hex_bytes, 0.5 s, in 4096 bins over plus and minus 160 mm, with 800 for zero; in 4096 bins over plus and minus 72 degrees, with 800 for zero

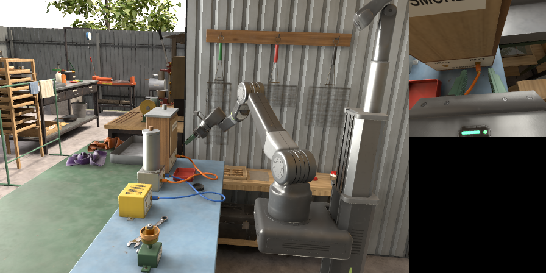R -80 482 1706, -71 70 7, 10 0 99, 42. Base. Camera 618, 1 26 97, 100 -3 0

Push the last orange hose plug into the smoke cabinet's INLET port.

8367FC4747FE846807000800800800
